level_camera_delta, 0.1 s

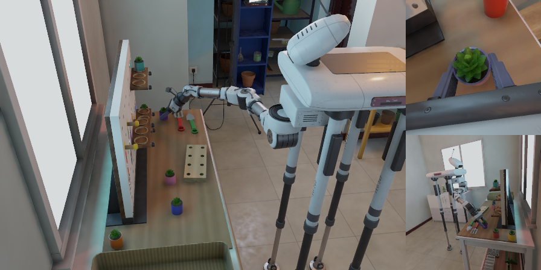R -223 1062 1816, -70 71 8, 12 0 99, 47. Base. Camera 1116, 0 55 83, 100 0 0

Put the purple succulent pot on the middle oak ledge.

R507469463500495500494 B500500500
